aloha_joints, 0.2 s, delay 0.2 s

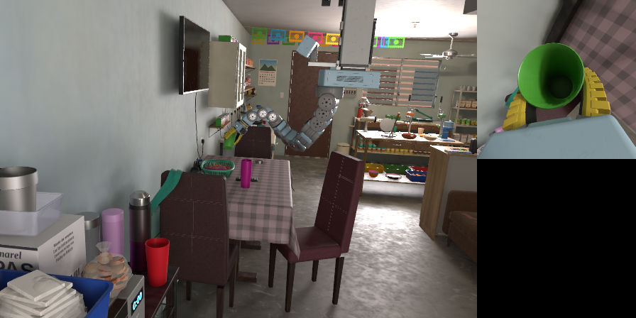R joints 16 12 26 30 69 -34 -119, 707 -154 1197, 62 9 -78, -53 -69 -50, 67. Torso joints 577. Base. Camera 379 2234 1629, 11 -97 -22, -99 -12 5
[0.273, 0.210, 0.449, 0.519, 1.201, -0.589, -2.084, 0.73, 0.577, 0.000, 0.000, 0.000]

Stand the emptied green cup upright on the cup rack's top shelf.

[0.073, 0.206, 0.535, 0.522, 1.099, -0.583, -2.207, 0.50, 0.576, 0.000, 0.000, -0.001]
